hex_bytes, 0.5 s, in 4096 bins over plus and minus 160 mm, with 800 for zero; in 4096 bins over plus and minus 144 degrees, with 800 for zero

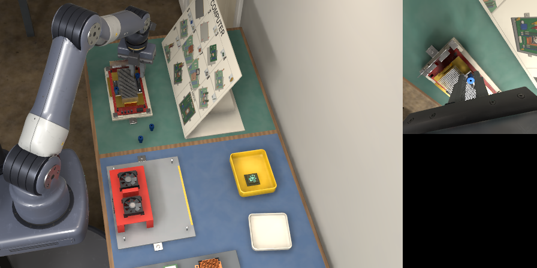R -124 1391 1274, 0 100 0, 98 0 -20, 20. Base. Camera 2269, 5 80 60, 100 -6 0

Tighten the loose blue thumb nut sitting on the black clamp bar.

7DF7C87FB8017FE470D10800800800
